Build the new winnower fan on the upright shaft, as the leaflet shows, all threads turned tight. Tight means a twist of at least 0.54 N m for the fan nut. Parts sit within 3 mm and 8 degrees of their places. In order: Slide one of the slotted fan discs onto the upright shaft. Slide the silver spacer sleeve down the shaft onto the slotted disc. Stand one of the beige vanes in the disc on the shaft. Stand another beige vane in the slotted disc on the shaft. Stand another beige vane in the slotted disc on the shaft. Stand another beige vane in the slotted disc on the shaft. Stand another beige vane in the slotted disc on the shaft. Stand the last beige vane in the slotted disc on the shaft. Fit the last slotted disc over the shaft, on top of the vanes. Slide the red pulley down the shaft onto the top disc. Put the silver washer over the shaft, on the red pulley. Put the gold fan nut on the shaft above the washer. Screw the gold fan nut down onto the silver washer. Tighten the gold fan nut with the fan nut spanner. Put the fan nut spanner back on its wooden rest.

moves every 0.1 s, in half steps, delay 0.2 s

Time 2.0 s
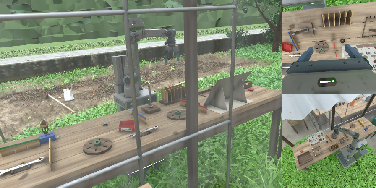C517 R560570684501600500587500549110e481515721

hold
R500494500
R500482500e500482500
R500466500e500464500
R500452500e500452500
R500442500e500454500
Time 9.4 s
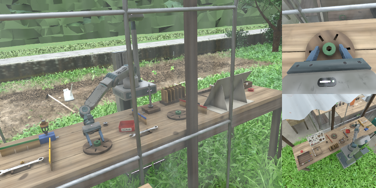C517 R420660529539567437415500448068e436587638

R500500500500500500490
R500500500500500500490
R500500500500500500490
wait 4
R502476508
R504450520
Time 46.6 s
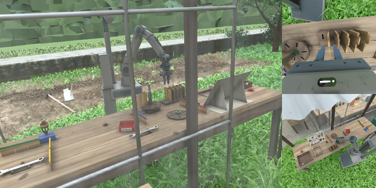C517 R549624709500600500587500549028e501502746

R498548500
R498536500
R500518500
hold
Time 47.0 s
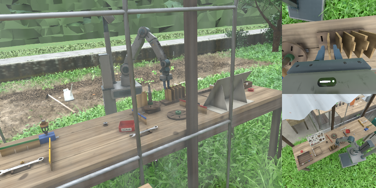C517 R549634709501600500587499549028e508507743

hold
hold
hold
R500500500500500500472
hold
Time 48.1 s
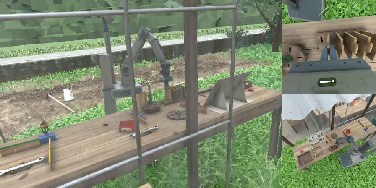C517 R549638709501600500587499549007e509508742

R496422490500506500500
R490412476500512500500
R477430436500516500500
R462462397500518502500
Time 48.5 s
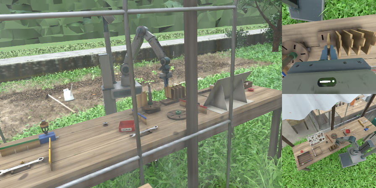C517 R549629709501600500588499547007e504504745

R450484373500518502500
R450488369500518502500
R450486371500520500500
R450486371500520500500
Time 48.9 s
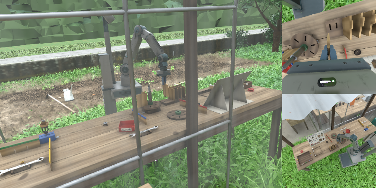C517 R541619688500600500594500535007e499502740

R450488371498520500500
R448488371498520500500
R446486375498520500500
R440486387500520500500
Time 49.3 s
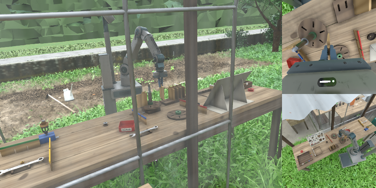C517 R531616662500600500598500522007e501506728

R417492441500522500500
R400502498498522500500
R415526531498520500500e480484512
R449546529500516502500
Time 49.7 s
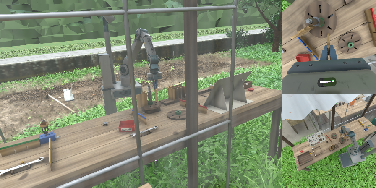C517 R520614644500600501600500510007e501510717

R484542514
R496518504
hold
hold
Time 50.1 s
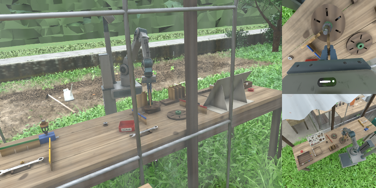C517 R508621649500600500600500498007e499509717

hold
R502508500500500498500
R502516500
R500518500
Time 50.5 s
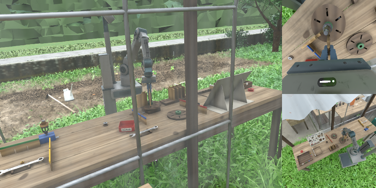C517 R508621649500600500600500499007e499509717

R502516500
R500512500
R500514500
R500516500
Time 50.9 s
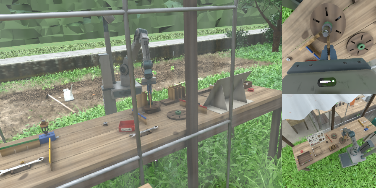C517 R508624649500600500600500498007e500510716

R500518500
R500512500
hold
hold
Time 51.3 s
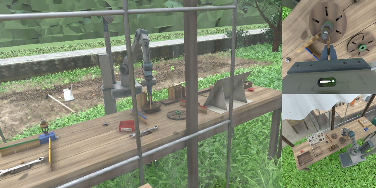C517 R508628649500600500600500499007e501511714

hold
hold
hold
R500500500500500500521
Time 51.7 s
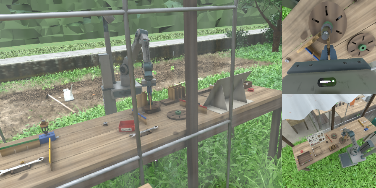C517 R508628649500600500600500498007e501511714

hold
hold
hold
R500494502
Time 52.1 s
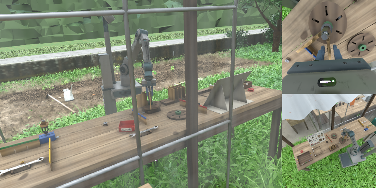C517 R508628649500600500600500498028e501511714

R500468500
R506442502500498500500
R528430514500490500500
R559438533500482500500
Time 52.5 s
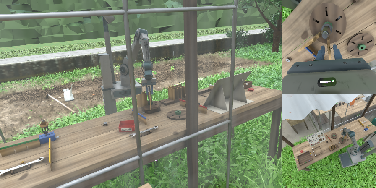C517 R509624649500600500600500498028e500510715

R591468552500478500500
R611498564500478500500
R619514574500478500500
R617516582500478500500
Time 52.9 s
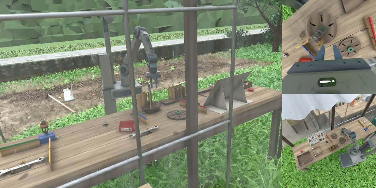C517 R518614655501600500600499508028e498506724

R602516594500476500500
R590518606500476500500
R572518617500476500500
R558516627500478500500
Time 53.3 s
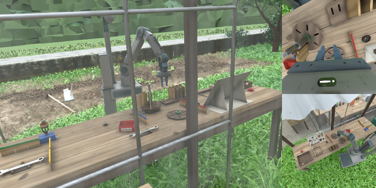C517 R543618674500600500597500526028e505507732

R546514633500478500500
R538514631500478500500
R530512613500482500500
R522510588502486500500
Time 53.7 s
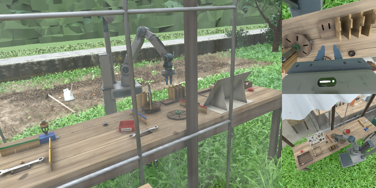C517 R554621699500600499591500541028e506505742

R513506550
hold
hold
hold
